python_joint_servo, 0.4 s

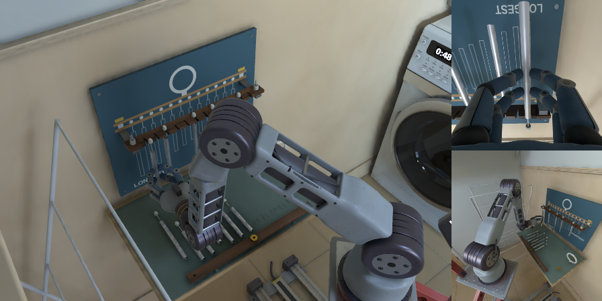R joints 5 53 122 39 -84 -93, 872 -215 200, 71 -70 -3, 70 71 0, 8, tips 18 -12 146, 18 12 146, -18 12 146, -18 -12 146. Torso joints 459. Base. Camera 505 582 1165, 14 -69 -71, -98 -19 -1
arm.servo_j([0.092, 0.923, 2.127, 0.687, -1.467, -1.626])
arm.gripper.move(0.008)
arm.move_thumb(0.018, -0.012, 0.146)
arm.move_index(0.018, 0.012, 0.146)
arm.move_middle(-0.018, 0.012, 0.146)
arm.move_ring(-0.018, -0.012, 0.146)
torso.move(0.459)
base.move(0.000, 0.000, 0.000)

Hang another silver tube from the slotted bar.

arm.servo_j([0.089, 0.943, 2.098, 0.691, -1.499, -1.625])
arm.gripper.move(0.000)
arm.move_thumb(0.018, -0.006, 0.144)
arm.move_index(0.018, 0.004, 0.143)
arm.move_middle(-0.018, 0.005, 0.143)
arm.move_ring(-0.018, -0.004, 0.143)
